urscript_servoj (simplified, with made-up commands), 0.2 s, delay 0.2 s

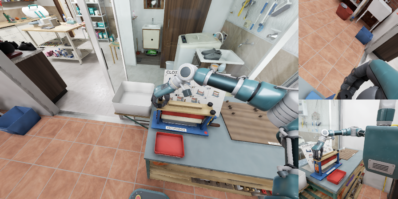R joints 92 37 -96 93 118 -58 -48, 515 5 202, 0 1 -100, -11 99 1, 17, tips 15 31 125, 24 64 126, 6 62 126, -10 43 56, -22 42 51. Torso joints 791. Base. Camera 135 9 634, 69 10 -72, 14 -99 0
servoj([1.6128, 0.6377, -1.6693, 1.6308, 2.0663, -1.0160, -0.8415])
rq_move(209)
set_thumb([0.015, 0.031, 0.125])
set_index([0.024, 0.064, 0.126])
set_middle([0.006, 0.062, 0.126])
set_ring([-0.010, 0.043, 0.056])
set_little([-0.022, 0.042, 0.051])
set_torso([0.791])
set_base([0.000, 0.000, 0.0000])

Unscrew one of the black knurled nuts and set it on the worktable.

servoj([1.5361, 0.3804, -1.5654, 1.2484, 2.1914, -1.6148, -1.6636])
rq_move(248)
set_thumb([0.016, 0.044, 0.121])
set_index([0.023, 0.055, 0.123])
set_middle([0.006, 0.055, 0.123])
set_ring([-0.010, 0.043, 0.055])
set_little([-0.021, 0.041, 0.051])
set_torso([0.795])
